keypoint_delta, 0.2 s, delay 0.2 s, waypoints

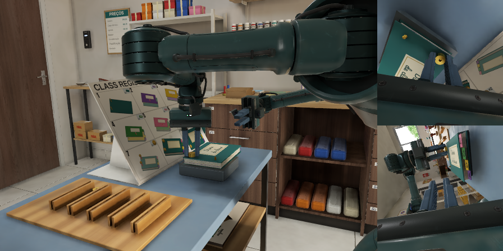R 158 206 991, -58 12 -81, 7 99 10, 14. L 1 255 818, 0 100 0, -100 0 10, 19. Base. Camera 322, -1 22 98, 100 3 0

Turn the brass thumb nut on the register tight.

R500500500 L499500499493500483511499513 B499500500
